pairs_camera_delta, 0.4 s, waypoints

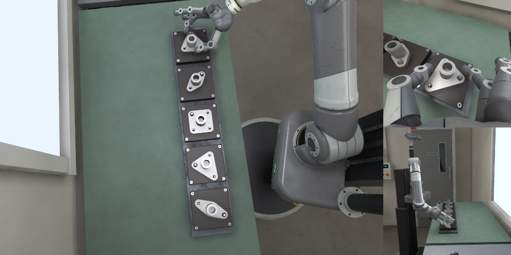R 7 -340 1101, -74 48 47, -45 -87 18, 68, tips 0 -46 176, 30 112 167, 0 45 178, -30 111 168. Camera 1095, 1 -21 -98

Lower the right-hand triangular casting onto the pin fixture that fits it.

position x=+0 y=-3 z=-16 grip=+20 thumb thumb_x=+0 thumb_y=-11 thumb_z=+0 index index_x=+0 index_y=+12 index_z=-9 middle middle_x=+0 middle_y=+10 middle_z=+0 ring ring_x=+0 ring_y=+13 ring_z=-10
